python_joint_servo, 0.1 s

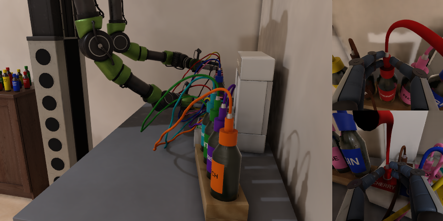R joints -35 3 51 143 -33 -59, 532 78 94, 96 24 -12, 25 -97 6, 8, tips 0 -13 143, 12 11 146, -12 13 146. L joints 32 -7 87 84 -69 -7, 575 334 218, 99 5 -13, 4 -99 -9, 8, tips 0 11 143, 12 -14 146, -12 -14 146. Torso joints 764. Base. Camera 483 -1061 396, -13 95 -29, 99 13 0
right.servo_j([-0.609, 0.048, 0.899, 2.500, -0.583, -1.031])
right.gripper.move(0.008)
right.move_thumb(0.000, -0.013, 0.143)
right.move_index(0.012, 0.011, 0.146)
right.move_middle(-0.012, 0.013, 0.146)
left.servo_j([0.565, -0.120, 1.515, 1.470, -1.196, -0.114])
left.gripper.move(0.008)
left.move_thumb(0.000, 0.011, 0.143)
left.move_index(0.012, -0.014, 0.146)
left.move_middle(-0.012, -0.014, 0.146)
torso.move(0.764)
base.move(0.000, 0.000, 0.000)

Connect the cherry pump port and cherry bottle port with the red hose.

right.servo_j([-0.605, 0.041, 0.914, 2.490, -0.584, -1.021])
right.gripper.move(0.000)
right.move_thumb(0.000, 0.017, 0.125)
right.move_index(0.012, -0.015, 0.132)
right.move_middle(-0.012, -0.013, 0.132)
left.servo_j([0.566, -0.118, 1.490, 1.461, -1.195, -0.099])
left.gripper.move(0.000)
left.move_thumb(0.000, -0.018, 0.124)
left.move_index(0.012, 0.014, 0.132)
left.move_middle(-0.012, 0.013, 0.132)
torso.move(0.763)
